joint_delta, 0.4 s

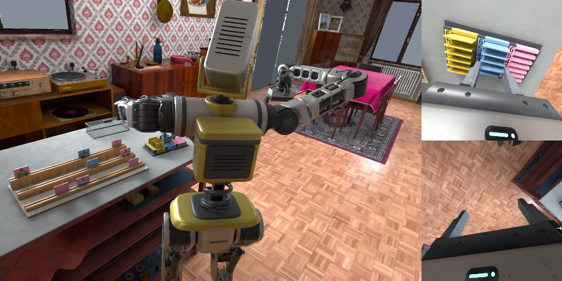R joints -12 115 19 116 -65 85 -149, 350 -356 270, 0 0 -100, 0 100 0, 110. L joints 71 21 -78 69 71 -91 -103, 527 127 57, -3 4 -100, 51 -86 -5, 47. Torso joints 417. Base. Camera -728 207 684, 87 -21 -44, -19 -98 10

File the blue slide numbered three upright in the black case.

L486521506528493529505495 B500500500
